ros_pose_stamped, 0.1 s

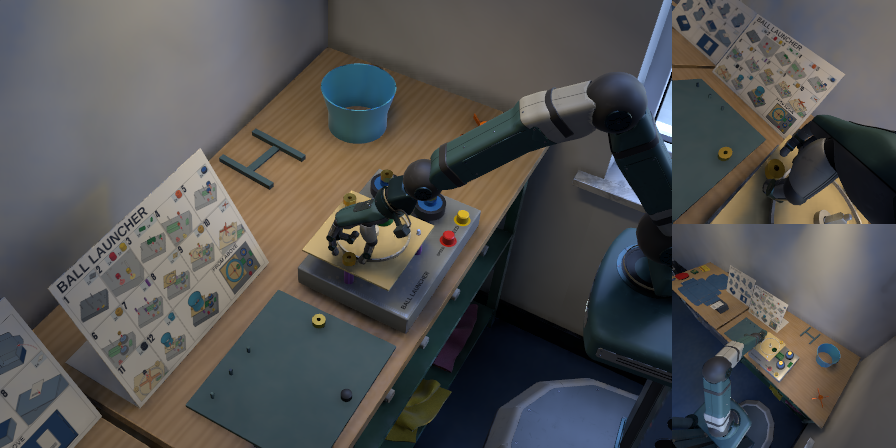R 614 209 977, 2 19 -98, 100 8 4, 25, tips 16 20 124, 16 75 125, 6 43 74. Base. Camera 190 1210 2249, 28 -62 -74, -91 -42 0
pose: {position: {x: 0.6142, y: 0.2095, z: 0.9775}, orientation: {x: -0.672, y: -0.734, z: -0.079, w: 0.057}}
gripper: {position: 0.0246}
thumb: {thumb_x: 0.0155, thumb_y: 0.0195, thumb_z: 0.1241}
index: {index_x: 0.0155, index_y: 0.0751, index_z: 0.1254}
middle: {middle_x: 0.0063, middle_y: 0.0432, middle_z: 0.0735}
base: {forward: 0.0000, left: 0.0000, turn_left: 0.000}

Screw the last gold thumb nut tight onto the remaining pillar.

pose: {position: {x: 0.6168, y: 0.2213, z: 0.9946}, orientation: {x: -0.650, y: -0.756, z: -0.065, w: 0.046}}
gripper: {position: 0.0303}
thumb: {thumb_x: 0.0156, thumb_y: 0.0157, thumb_z: 0.1241}
index: {index_x: 0.0155, index_y: 0.0787, index_z: 0.1253}
middle: {middle_x: 0.0066, middle_y: 0.0432, middle_z: 0.0739}
